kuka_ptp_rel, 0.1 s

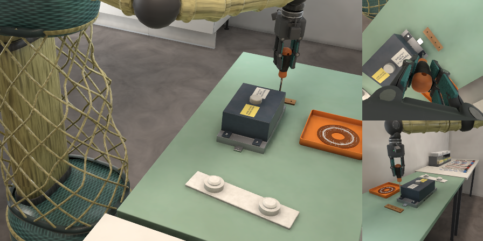R joints 82 14 89 76 -96 -85 119, 834 92 1010, 0 0 -100, 83 55 0, 30. Torso joints 804. Camera 1088 -1362 1701, -32 78 -54, 92 40 3

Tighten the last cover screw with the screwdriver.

PTP_REL {A1 -0.05, A2 0.12, A3 0.26, A4 0.34, A5 -0.11, A6 -0.28, A7 -7.21}
GRIP(21.1)
